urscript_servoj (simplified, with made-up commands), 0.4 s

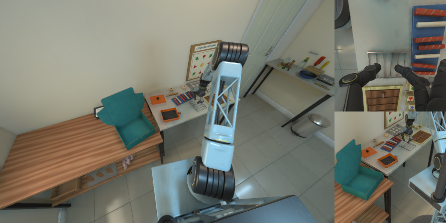R joints 26 50 2 89 4 35 -39, 769 -301 99, 11 2 -99, 97 20 11, 35, tips 0 -37 176, 30 125 157, 0 22 178, -30 125 157. Torso joints 612. Camera 15 187 918, 62 -14 -77, -22 -98 0
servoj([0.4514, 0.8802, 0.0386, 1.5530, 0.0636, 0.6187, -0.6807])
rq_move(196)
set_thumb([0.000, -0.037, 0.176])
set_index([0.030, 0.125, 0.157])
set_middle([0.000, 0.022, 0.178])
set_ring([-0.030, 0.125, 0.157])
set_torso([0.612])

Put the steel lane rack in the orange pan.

servoj([0.4415, 0.9212, 0.0395, 1.5315, 0.0634, 0.5931, -0.6750])
rq_move(225)
set_thumb([0.000, -0.028, 0.175])
set_middle([0.000, 0.014, 0.176])
